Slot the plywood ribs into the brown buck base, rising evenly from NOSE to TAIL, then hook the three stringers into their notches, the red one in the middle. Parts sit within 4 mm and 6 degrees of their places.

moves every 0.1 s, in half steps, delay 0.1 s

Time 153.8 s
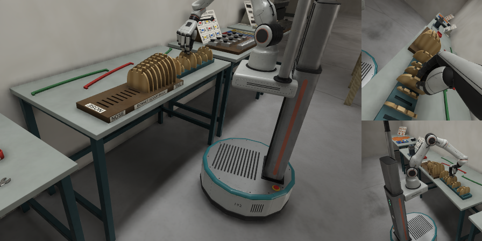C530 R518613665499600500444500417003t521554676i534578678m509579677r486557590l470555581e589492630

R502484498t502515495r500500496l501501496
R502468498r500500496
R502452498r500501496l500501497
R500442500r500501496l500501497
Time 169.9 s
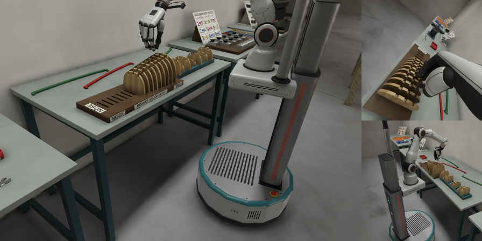C530 R470589591499600501444500417019t521546677i534587678m509586678r486557594l470555585e575482592

R555514585
R555520585
R553528581
R550538577
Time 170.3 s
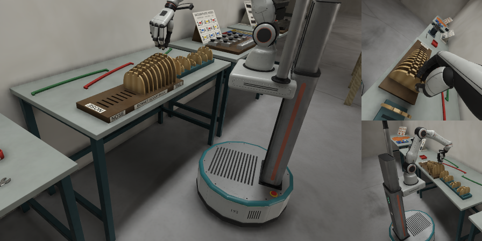C530 R482592610499600500444500417019t521546677i534587678m509586678r486557594l470555585e579481598

R544544570502500500500
R535546554
R526544539
R515538521
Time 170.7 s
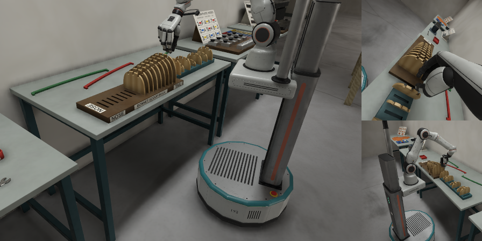C530 R491601625498600500444499417019t521546677i534587678m509586678r486557594l470555585e578483605

R509528510
R504516502500500500500
R502504500500500500500
hold
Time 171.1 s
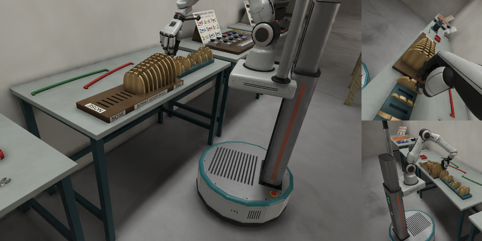C530 R493608629499600500444499417019t521546677i534587678m509586678r486557594l470555585e576485608

R502498498
hold
hold
hold
R500514500
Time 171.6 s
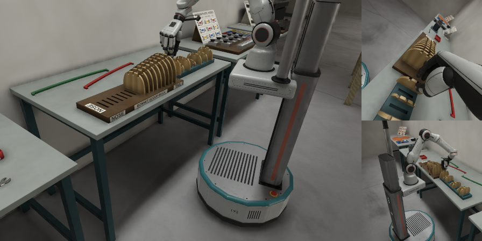C530 R493608629499600500444500417019t521546677i534587678m509586678r486557594l470555585e576485608

R498528498500500498500t500504499i500496499m500498500
R498530498t500506499i500494499m500495500
R500524500t500506500i500494500
R502512500i500496500m500495500
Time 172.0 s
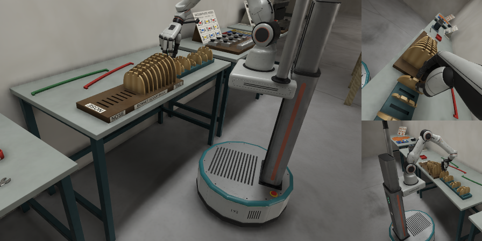C530 R493613628501600500444501417013t522549676i534583678m509584678r486557594l470555585e573487609

Rt500503500i500496500m500495500
Rt500505500i500495500m500495500
Rt500500499i499500500m500495500
Rt500506498i499498499m500499499r500500499l500500499
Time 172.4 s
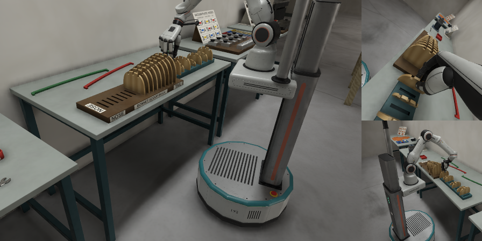C530 R493615628500600500444500417005t521552677i534579678m509579678r486557594l470555585e573488610

Rt501512496i499496498m500497497r500500496l501500496
R502496500t502517495i499494498m499495497
R502484500m499494497r500500496l501501496
R502468500i498493497m499493497r500500496l501501496
